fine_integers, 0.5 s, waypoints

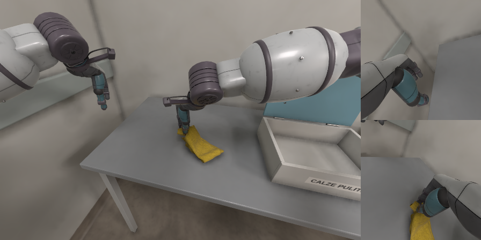R 700 -109 900, 0 0 -100, 100 5 0, 0, tips 20 47 154, 30 65 155, 5 63 154. L 814 195 994, 1 1 -100, -98 -18 -1, 60, tips 21 -17 154, 30 -98 155, 6 -98 154. Base. Head -10 35. Camera 264 -16 1248, 81 -14 -57, -18 -98 0
70034,-10882,89973,21583,22781,22,0,2045,4666,15377,3004,6454,15539,518,6350,15362,81408,19526,99352,-24096,20023,5,6044,2142,-1740,15353,2965,-9803,15468,574,-9843,15436,0,0,0,-1771,6091

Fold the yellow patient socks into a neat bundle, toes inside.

67313,-15335,95299,22366,22013,-70,0,2630,8525,13579,2801,3831,14301,657,5375,14843,81426,19542,99367,-24092,20015,11,6034,2140,-1753,15354,2969,-9797,15472,585,-9872,15429,23,10,-3,-1782,6090
